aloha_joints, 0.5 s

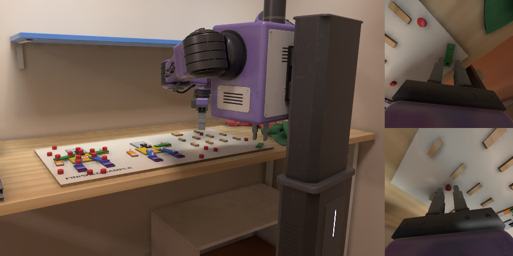R joints 125 23 33 103 -45 -56 21, 490 -163 49, 0 0 -100, -70 71 0, 24. L joints 78 -20 82 94 45 106 16, 213 -194 47, 0 0 -100, -90 -43 0, 28. Torso joints 719. Base. Camera -518 834 321, 72 -67 -19, -68 -73 1
[1.360, -0.342, 1.439, 1.644, 0.780, 1.850, 0.288, 0.30, 2.183, 0.410, 0.571, 1.806, -0.777, -0.970, 0.370, 0.26, 0.719, 0.000, 0.000, 0.000]

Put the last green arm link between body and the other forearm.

[1.305, -0.338, 1.402, 1.618, 0.741, 1.821, 0.283, 0.30, 2.187, 0.411, 0.572, 1.807, -0.774, -0.974, 0.371, 0.26, 0.718, 0.000, 0.000, 0.000]
